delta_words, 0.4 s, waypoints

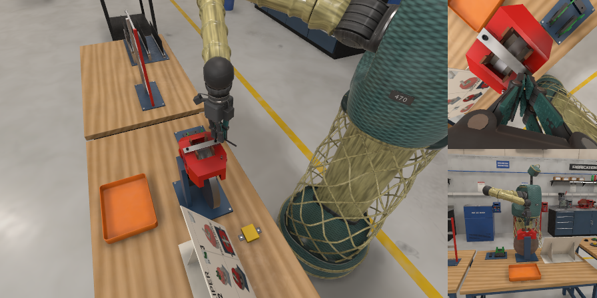R -12 579 618, 0 100 0, 64 0 77, 4. Base. Camera 944, 1 72 69, 100 -1 0

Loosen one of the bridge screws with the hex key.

R right 2 down 2 away 3 ccw 10 close 4 B500500500
